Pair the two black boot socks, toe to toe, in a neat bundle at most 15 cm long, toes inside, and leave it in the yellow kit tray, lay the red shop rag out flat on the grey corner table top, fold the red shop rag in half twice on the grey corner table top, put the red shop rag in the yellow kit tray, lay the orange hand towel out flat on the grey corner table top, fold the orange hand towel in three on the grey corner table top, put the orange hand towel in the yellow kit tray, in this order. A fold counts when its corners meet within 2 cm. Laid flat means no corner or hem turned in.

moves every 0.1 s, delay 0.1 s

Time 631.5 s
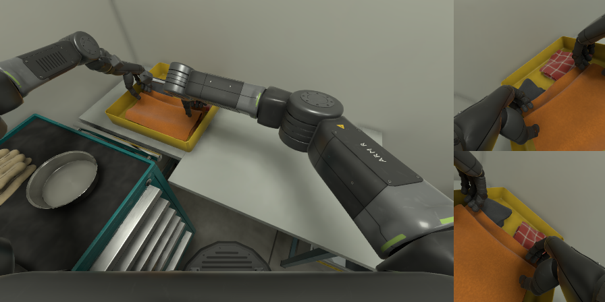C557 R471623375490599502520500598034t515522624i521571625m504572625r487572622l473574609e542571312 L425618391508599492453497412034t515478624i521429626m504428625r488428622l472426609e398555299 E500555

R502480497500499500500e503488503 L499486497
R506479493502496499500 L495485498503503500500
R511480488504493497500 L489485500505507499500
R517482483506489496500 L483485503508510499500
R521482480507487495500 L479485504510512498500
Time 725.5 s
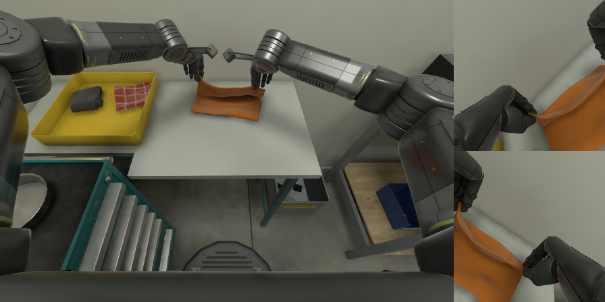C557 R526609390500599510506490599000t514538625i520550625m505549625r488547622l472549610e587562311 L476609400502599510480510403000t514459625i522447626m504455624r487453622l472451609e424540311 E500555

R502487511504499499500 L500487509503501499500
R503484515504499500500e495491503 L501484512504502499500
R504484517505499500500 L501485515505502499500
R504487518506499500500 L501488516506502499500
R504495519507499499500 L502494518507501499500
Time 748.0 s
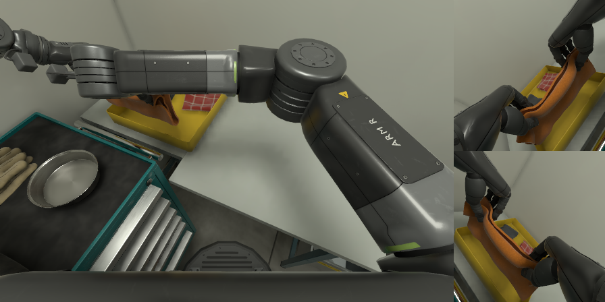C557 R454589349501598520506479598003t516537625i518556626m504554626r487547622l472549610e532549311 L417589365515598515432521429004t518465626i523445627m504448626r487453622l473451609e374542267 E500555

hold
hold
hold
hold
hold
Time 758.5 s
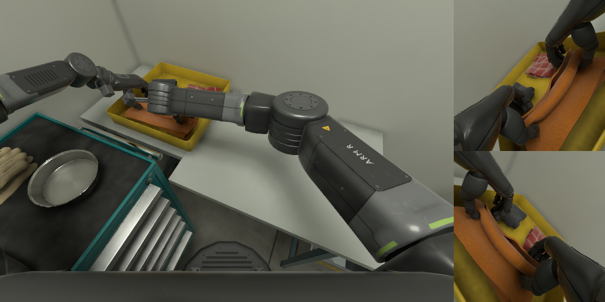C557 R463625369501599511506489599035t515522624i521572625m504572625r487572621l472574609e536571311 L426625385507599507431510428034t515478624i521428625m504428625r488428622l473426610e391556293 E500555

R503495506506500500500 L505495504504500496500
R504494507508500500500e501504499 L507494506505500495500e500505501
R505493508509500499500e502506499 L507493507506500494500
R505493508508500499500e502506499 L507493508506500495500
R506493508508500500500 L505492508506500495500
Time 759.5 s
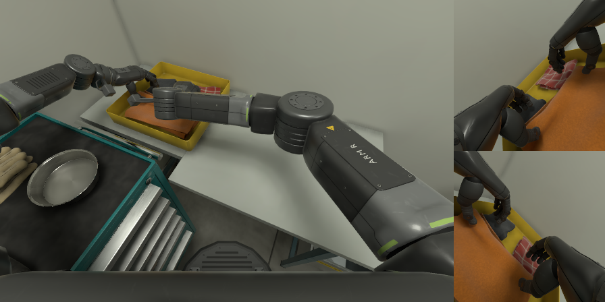C557 R466621378502595532506468595044t514518624i521576626m504577625r487577621l472579609e538571311 L431620393522595523434532432044t515482624i521423625m504424625r488423622l473421610e392562293 E500555

L502498502e502507500
R502499500 L501498500e501503500
Le501501501
hold
hold
R501495499 L502494499
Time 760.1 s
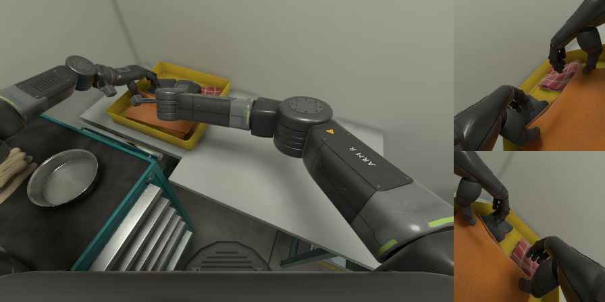C557 R467620379502594534505466594044t514518624i521576626m504577625r487577621l472579609e539574311 L431620394523594525435534432044t515482624i521423625m504424625r488423622l473421610e393565293 E500555

R502490499 L502490500
R502482500 L502482500
R503476500 L501476500
R505472497499499500500 L498472500500501500500
R510472493498497500500 L492470500499501501500
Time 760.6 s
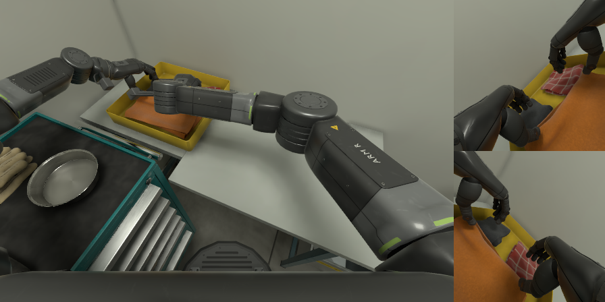C557 R467614379502594534505466594044t514518624i521576626m504577625r487577621l472579609e540571312 L431614395523594525435534432044t515482624i521423625m504424625r488423622l473421610e392563293 E500555

R519474483496493500500e533487508 L481471499498503502500
R528476475494489500500e548488508 L471471499497504503500
R534478468492486500500e555488506 L464473499496505504500
R535481467492485499500 L463476498496505504500
R529485472493488499500 L469481498497504504500
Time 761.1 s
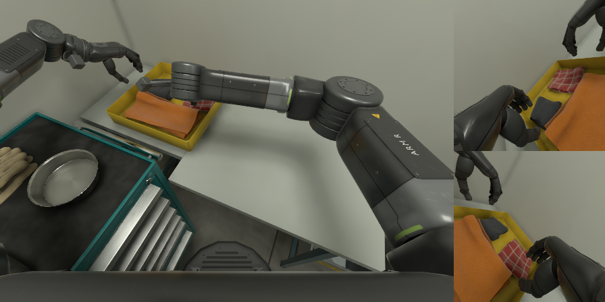C557 R479602368497597525488475596044t515517624i521576625m504577625r487577621l472579609e562565315 L417600395520596519430527435044t515482624i521423625m504424625r488423622l473421610e393555295 E500555

R520490479495491499500 L478487497497503503500
R510494488 L489492498
R504497495
hold
hold
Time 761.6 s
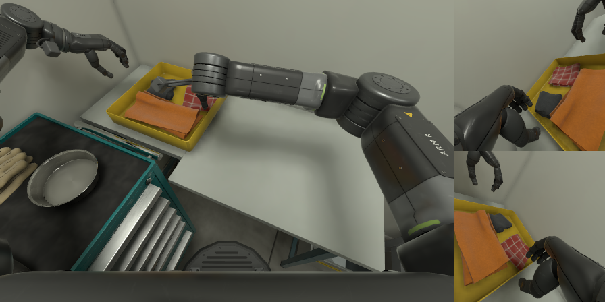C557 R484600362496598521480479596044t515517624i521576625m504577625r487577621l472579609e570564315 L411597394518597516427524436044t515482624i521423625m504424625r488423622l473421610e396554298 E500555

hold
hold
R496502499499502501500t500497500i500502500m500502500r500503500l500502500 L503502494499499501500t500503500i500498500m500498500r500497500l500497500
R489505500497505500500t500492500i500508500m500508500r500508500l501507500 L507506489498497502500t500508500i500492500m500492500r500492500l500493500e485496487
R477510500495510500500l501505500 L512514481496495504500l500493500
R469514500494514500500l500504500e452502501 L515519475495493506500
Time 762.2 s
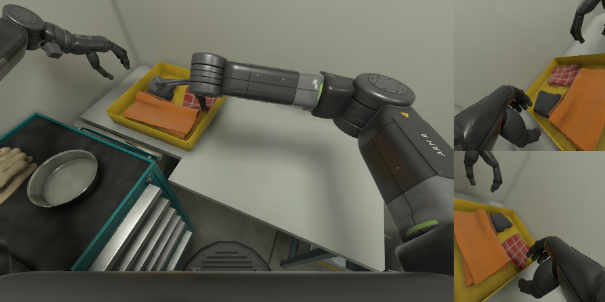C557 R482601362496598519483481597050t514515624i521579626m504579625r487580622l472582610e567564315 L411599393517598515428522434050t515485624i521421625m504421625r488420622l473418610e394553296 E500555

R463518500493516500500l500502500e443495499 L519524470494493507500
R463519500492516500500e441492496 L520525469494492506500
R468519499493515500500 L518526471494493505500
R476519497495511500500 L513524477495495504500
R485520495498507500500 L507521483497497503500
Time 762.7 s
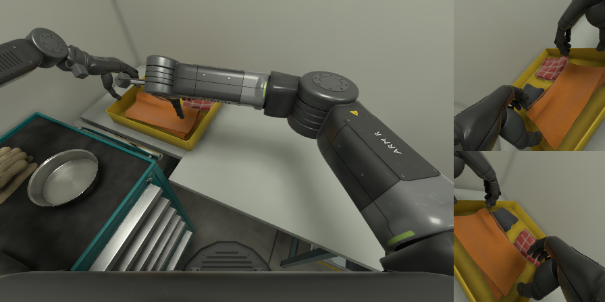C557 R465610362500600507509493599060t514510624i521584625m504585625r487584621l473587610e539564313 L420611379505600506435508424060t515490624i521416625m504416625r488415622l473413610e384550285 E500555

R493518495 L503519489
R498514495 L500515493
R499509496 L500510495
R500504497 L500504497
hold
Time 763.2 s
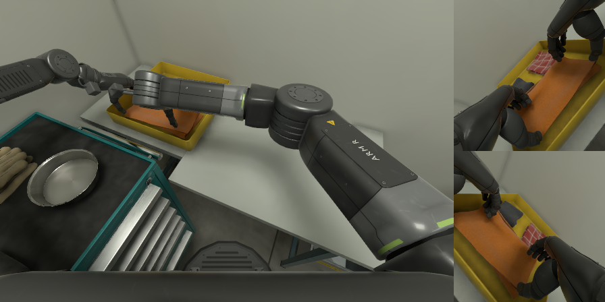C557 R462617361501600506513494599060t514510624i521584625m504585625r487584621l473587610e536567312 L420619375503600504437505423060t515490624i521416625m504416625r488415622l473413610e383551284 E500555

hold
R501499499
hold
R501501498 L501500498
R500503496 L501503497
R499506495501500500500 L500505496
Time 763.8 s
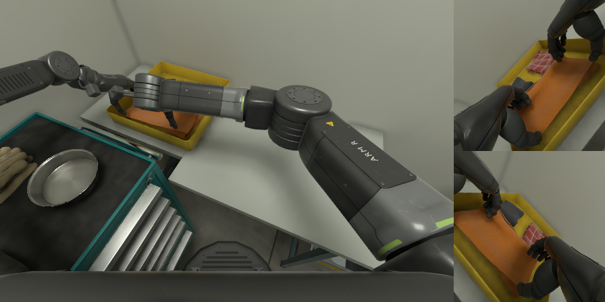C557 R462618360501600506513494599060t514510624i521584625m504585625r487584621l473587610e536568311 L420620375503600504437505423060t515490624i521416625m504416625r488415622l473413610e382552283 E500555

R499507494 L500507496
R499508495502500500500 L500508497e500502499
R500508497 L500508498e501502501
R501509498501500500500 L501508499e501504500
R502509499 L501508499501500499500e500506499
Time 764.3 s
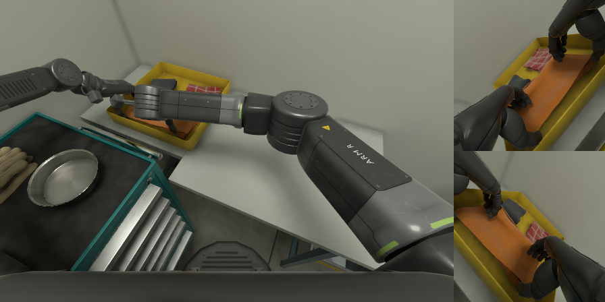C557 R461622359501600508513492599060t514510624i521584625m504585625r487584621l473587610e535570311 L419624374503600504437505423060t515490624i521416625m504416625r488415622l473413610e382553283 E500555

R502508499501500500500 L502508499
R501506500502500500500 L501507499501500499500
R502504501502500500500 L502504500502500499500
R503501503503500500500 L502501502503500498500
R504498504504500499500 L502498503503500498500
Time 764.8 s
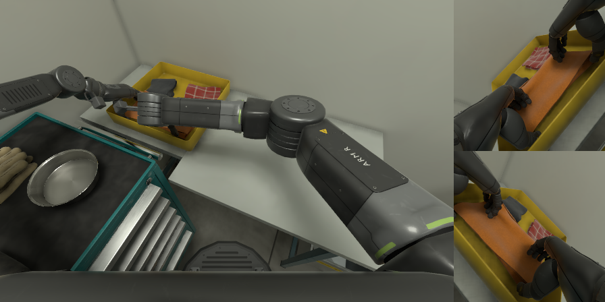C557 R462626360501599510513490599060t514510624i521584625m504585625r487584621l473587610e535572310 L420628375505600507437509423060t515490624i521416625m504416625r488415622l473413610e382556283 E500555

R504497504504500499500 L503497504503500498500
R504496504503500500500 L503495504503500498500
R503496504503500500500 L503494503503500498500
R503495503 L502493503503500498500
R502495502502500500500 L503493502502500498500
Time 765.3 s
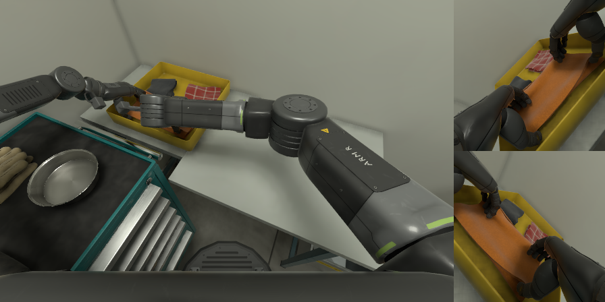C557 R463625362502599515513485598060t514510624i521584625m504585625r487584621l473587610e536572310 L421626377509599511437514424060t515490624i521416625m504416625r488415622l473413610e382557283 E500555

R503494502502500500500 L502493502502500498500
R503493503503500500500 L503492502502500498500
R503493503 L503492503502500498500
R503493503502500500500 L503492502502500498500
R503493502502500500500 L502493502502500499500
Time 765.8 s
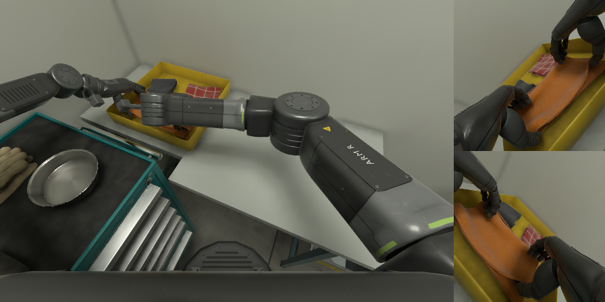C557 R463623364502598518513482597060t514510624i521584625m504585625r487584621l473587610e537571311 L421623379512598514437518424060t515490624i521416625m504416625r488415622l473413610e382558283 E500555

R503493502502500499500 L502494501502500499500
L502495501
R501497500501500500500
L501498499
hold
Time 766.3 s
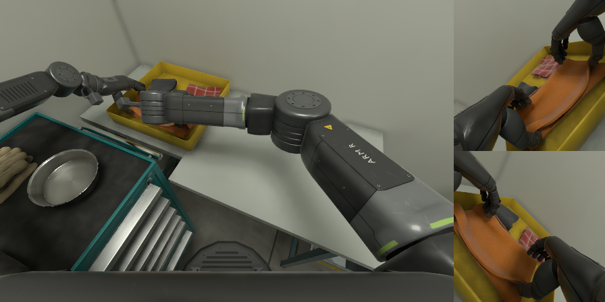C557 R464621365503598521513479597060t514510624i521584625m504585625r487584621l473587610e537570311 L422622380513598516438521425060t515490624i521416625m504416625r488415622l473413610e382558283 E500555

hold
R501500498t501506500i500495500m500495500r500495500l500496500 L500499498t500493500i500505500m500505500r500505500l500504500
R501500497499500500500e498497500 L500499497
R501500496i500495500r500495500 L499500497499500501500i500505500m500505500r500505500
R501499496t500504500i500495500m500496500r500495500l500497500 L499500497t500496500i500505500m500505500r500505500l500503499
R501500496499500500500t500504500i500495500m500496500r500495500l500497500 L499499497t500497500i500505500m500505500r500505500l500503500
R501500497i500495500m500496500r500495500l500497500 L500499497t500497500i500505500m500505500r500505500l500504500
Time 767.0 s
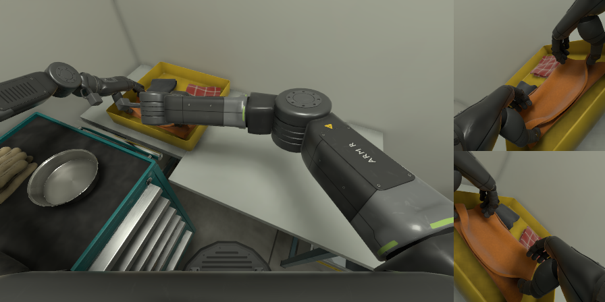C557 R464621364503598520513480597048t515515624i521578626m504579625r487578622l473582610e537570311 L421622379513598515437520424047t515483624i521421625m504422625r488421622l473418609e382558282 E500555

R501500497t500504500i500494500m500496500r500495500l500497500 L499499497499500501500t500497500i500505500m500505500r500505500l500505500
R501500496499500500500t500504500i500495500m500496500r500495500l500497500 L499500497t500496500i500505500m500505500r500505500
R501500496i500494500m500496500r500495500l500497500 L499499497i500505500m500505500r500505500l500504500
R501500496499500501500t500504500i500494500m500496500r500495500l500497500 L499499497t500496500i500505500m500505500r500505500l500505500
R501500496499500501500t500504500i500494500m500496500r500495500l500496500 L499499497499500501500t500496500i501505500m500505500r500505500l500505500
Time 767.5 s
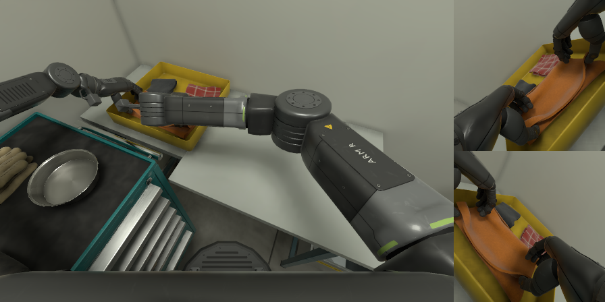C557 R464622363503598518513482597035t515521624i521570626m504573625r487570622l473577610e537570311 L420623378512598514437518424034t515479624i520430625m504430625r488429622l473425609e382558282 E500555

R501500496i500494500m500496501r500495500 L499499497t500496500i501505500m500505500r500505500l500505500
R501499496499500500500t499504500i500494500m500496501r500495500l500496500 L500499497499500501500t500496500i500505500m500505500r500505500l500505500
R501499497t499504500i500494500m500495500r500495500l500496500 L499499497t500496500i500505500m500505500r500505500l500505500
R501499496499500500500t500504500i500494500m500494500r500495500l500496500 L499499497t500496500i500505500m500505500r500505500l500505500
R501500496499500500500t500504500i500494500m500494500r500495500l500495500 L499499497499500501500t500496500i500505500m500505500r500505500l500505500
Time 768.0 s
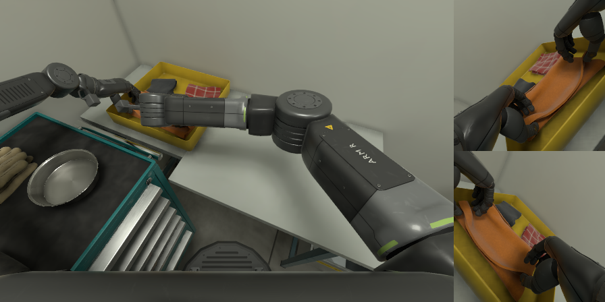C557 R464622361502599517513483598022t515527624i521560626m504566626r487563622l472571610e537570311 L419623377511599513437517424021t515473624i521437625m504438625r488437622l472433609e381557281 E500555

R501500496t500504500i500494500m500495500r500495500l500495500 L500499497t500495500i500505500m500505500r500505500l500505500
R501500497499500500500t500504500i500493500m500494500r500495500l500494500 L500499497t500495500i500505500m500505500r500505500l500505500
R501499497t500505500i500493499m500494500r500495500l500494500 L499500497t500495500i500505500m500505500r500505500l500505500
R501499496499500500500t500505500i500493499m500494500r500495500l500494500 L499500497499500501500t500495500i500506500m500506500r500505500l500505500
R500499496t500505500m500494500r500495500l500494500 L499499497t500495500i500506500m500506500r500505500l500506500
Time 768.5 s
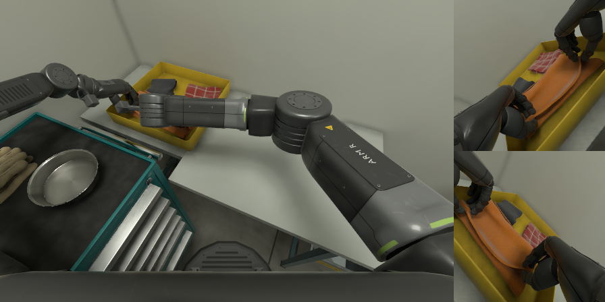C557 R464623360502599515513485598007t515533624i521551626m504557626r487555622l472563610e537571311 L418623376510599512437515424007t515467625i521444626m504445626r488445622l472441609e381557281 E500555

R501500497499500501500t500506500i500497499m500494500r500495500l500494500 Lt500494500i500507499m500506500r500505500l500506500
Rt500507499m500494499r500495500l500494500 L500499498t500493499i500506498m500505499r500505500l501506500
Rt500508499m500495499l500494500 Lt500491499l501505500
Rt500507499l501494499 Lt500490497i499506498m500504498
Rt501512497i499494498l501495499 Lt501481493i498510496m500506497
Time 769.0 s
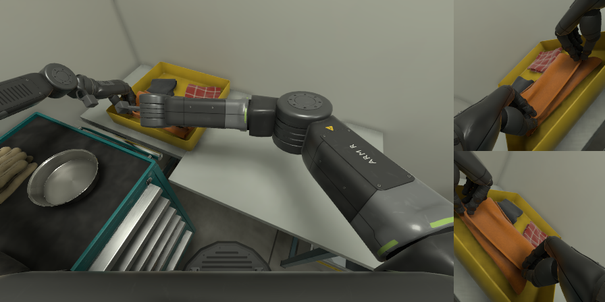C557 R464623359502599514513486598000t515535625i522550626m504549626r487547622l472554610e538571311 L418624375509599511437514424000t515466626i522450626m504451626r488452622l472450610e381557281 E500555

Rt502520493i498489496m501494497 Lt502473489i498514494m501508496
Rt503526489i498486494m501492496l500499500 Lt503472489i498515493
Ri498486494
Rt503525490 Li494514494
hold
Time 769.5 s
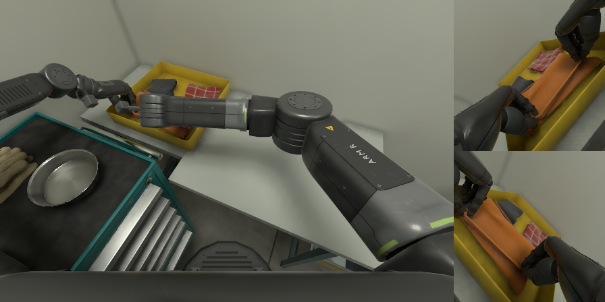C557 R464623359502599514513486598000t515539625i524548625m504548626r487547622l472549609e538571311 L418624375509599511437514424000t516463625i526450625m504452626r488453622l473451609e381557281 E500555

R501498499i495488495 L501498499
R501497499 L501496499i498517493
R502495500 L502494500
R502491501i500487494 L502491501
R503488502 L503488502i495515493e502494504
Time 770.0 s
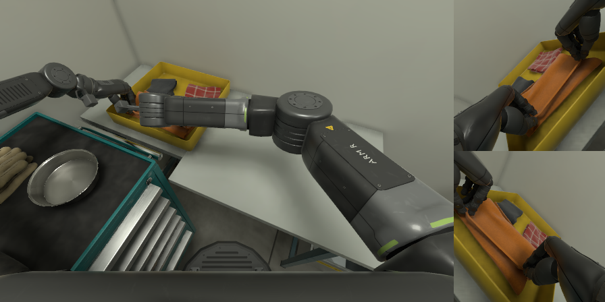C557 R463623359502599514513486598000t513540624i519549625m503549626r487547622l472549609e538571311 L418623375509599511437514424000t518463625i525449626m504453626r488453622l473451609e381557281 E500555

R503486503 L503486503e502492503
R503486503 L503485503
R503486503 L502486503
R503487502 L502487503
R503490502 L502490502
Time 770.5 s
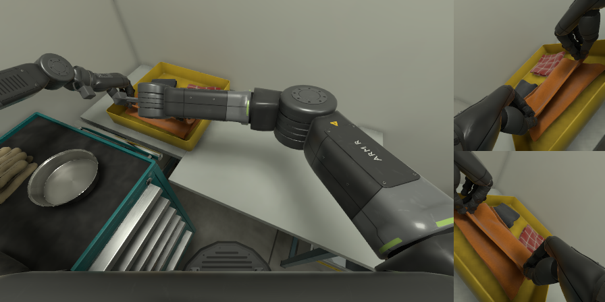C557 R464617361502599514513486598000t512540624i518548625m503548626r487547622l472549609e539568312 L419618377509599511437514424000t516463625i518449626m504454625r488453622l473451609e381554282 E500555

R502493501 L502493500
L501495500
hold
hold
hold
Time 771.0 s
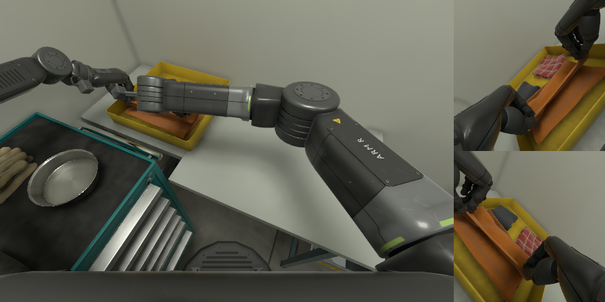C557 R465615362502599514513486598000t512540624i518548625m503548626r487547622l472549609e539567313 L419615378509599511437514424000t517463625i518449626m504454625r488453622l473451609e382553282 E500555

R501498499 L501498499
R502495500 L502495501
R503491501 L503490503
R504486503 L505484507
R504482505 L506480509
R504479506e499486502 L506479511
R504479506 L506478511
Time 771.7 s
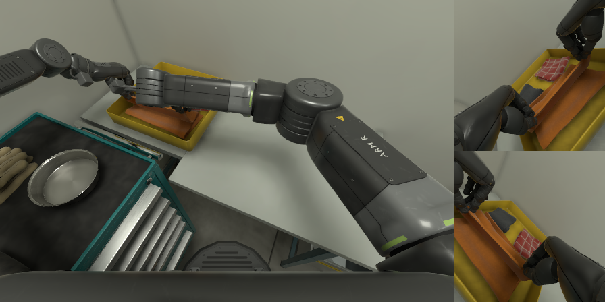C557 R465610363502599514513486598000t512540624i518548625m503548626r487547622l472549609e540565313 L420610381509599511437514424000t517463625i518449626m504454625r488453622l473451609e383551284 E500555

R504478505 L506477510
R504479504 L505477509
R503477503501501500500 L504476507501501500500
R502476502502502499500 L503476505e505490505
R501475501 L502475504502502499500
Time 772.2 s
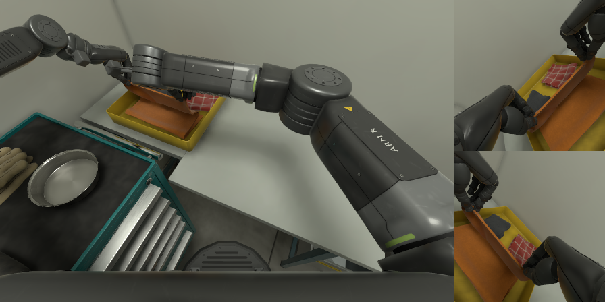C557 R466601366502599514513486598000t512540624i518548625m503548626r487547622l472549609e540559314 L422600386509599511437514424000t517463625i518449626m504454625r488453622l473451609e386548288 E500555

R501475500502502500500e496480500 L502475503
R501476499502502500500e495476500 L502476502502502499500
R501476498502502500500e496477499 L502476501502501499500
R500478497502501500500 L501478499502501499500
R499479496502501500500 L500478498501501499500
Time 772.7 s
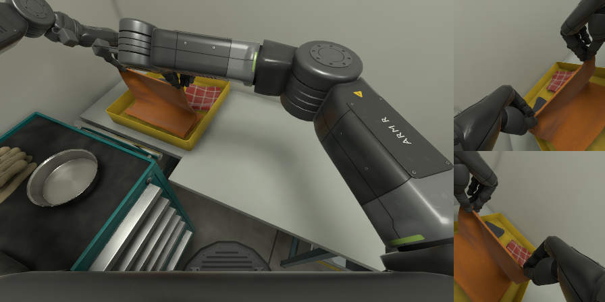C557 R466589367503598517516482597000t512540624i518548625m503548626r487547622l472549609e539550314 L423589388511598513435517426000t517463625i518449626m504454625r488453622l473451609e387544289 E500555

R499480495 L499480497501501499500
R499480495502501499500 L499480497501501499500
R500484496e494489498 L500483497501501499500
R500488496e496488498 L500487497
R501493498 L500492498
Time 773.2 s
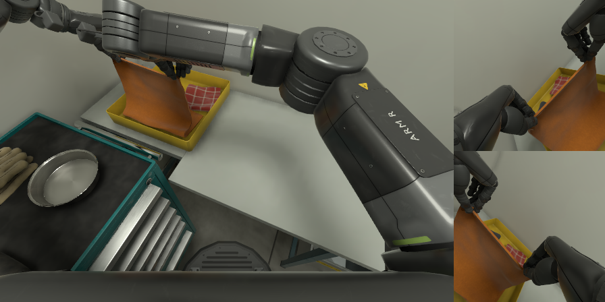C557 R465580366504598520517479596000t512540624i518548625m503549626r487547622l472549609e537544313 L422580387514598515434520428000t517463625i518449626m504454625r488453622l473451609e387542288 E500555

R501496498
hold
hold
hold
L501499499501500500500
hold
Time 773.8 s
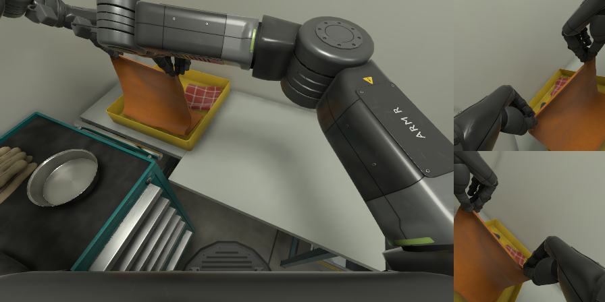C557 R465579365504598520517479596000t512540624i518548625m503549626r487547622l472549609e537542313 L422579387514598515434520428000t517463625i518449626m504454625r488453622l473451609e387541288 E500555

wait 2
R502499499
R504500502501500500500 L503500502
R506502506 L506502505501500499500
R510505511502500500500 L510505511
R512507514502500500500 L512506514502500499500
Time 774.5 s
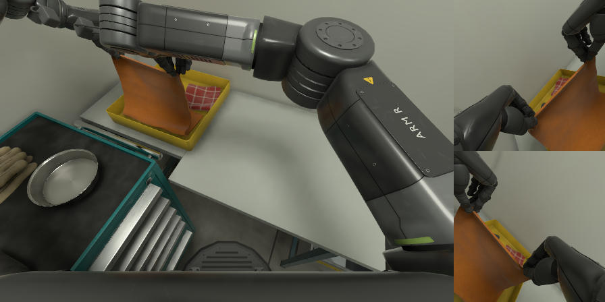C557 R466579366504598521517479596000t512540624i518548625m503549626r487547622l472549609e538543313 L423579388514598516434521428000t517463625i518449626m504454625r488453622l473451609e388542289 E500555

R513509515502500500500 L513507516502500499500
R512509515502500500500 L512508516502500498500e514505514
R511511515503500500500 L510510515
R510513514 L509510514502499499500
R509515513502500499500 L509511513502499499500
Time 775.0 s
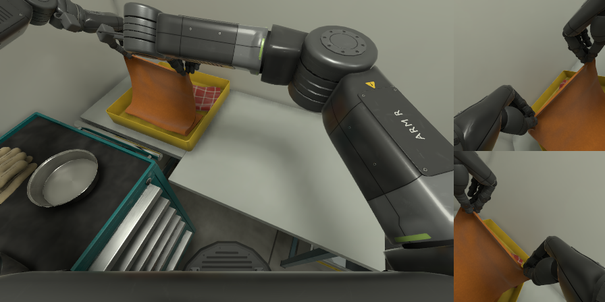C557 R471584374504597524517476595000t512540624i518548625m503549626r487547622l472549609e541546314 L428584396517597518434524429000t517463625i518449626m504454625r488453622l473451609e393544295 E500555

R509514513502500499500 L509511513502500499500
R509514513 L508511513502500499500
R509514513502500500500 L508510512
R508514511502500500500 L507508510502500499500
R507514509502500500500 L507507508
